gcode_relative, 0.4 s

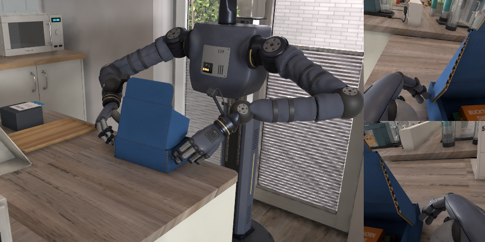R 552 -67 921, 0 71 -71, 100 0 0, 39, tips 13 20 124, 23 73 125, 6 74 125, -10 40 66, -22 39 60. L 521 170 920, 17 -68 -71, -97 -25 1, 38, tips 13 -20 125, 23 -74 125, 6 -74 125, -10 -40 66, -21 -39 60. Base. Camera 1328 833 1379, -73 -60 -32, -64 77 2

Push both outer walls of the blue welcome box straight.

T1 G91 G1 X36.8 Y-0.2 Z-0.1 A0.4 B0.1 C-1.5 S39.3
T1 M100 (index) 0.2 1.3 -0.2
T2 G91 G1 X44.8 Y0.8 Z-0.1 A0.1 B-0.4 C-1.3 S39.8
T2 M100 (thumb) 2.0 1.0 -0.3
T2 M100 (index) 1.5 -0.8 0.7
